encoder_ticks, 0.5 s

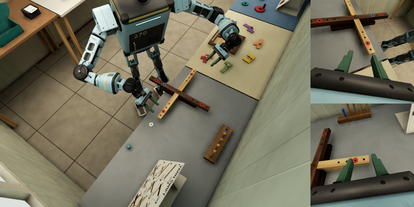R joints 68 51 -64 109 -136 42 27, 574 -177 141, 66 45 -61, 56 -83 0, 48. L joints 43 62 -22 98 -67 83 -73, 435 315 165, -1 -77 -64, -100 1 0, 48. Torso joints 468. Base. Camera 1147 -406 1240, -47 19 -86, 43 90 -4
2827,2629,1325,3289,505,2531,2350,48,2538,2748,1800,3159,1283,2991,1219,48,468,0,0,2048

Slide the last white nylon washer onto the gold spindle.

2827,2629,1325,3293,501,2535,2354,48,2534,2751,1803,3161,1286,2990,1216,48,468,43,-43,2047
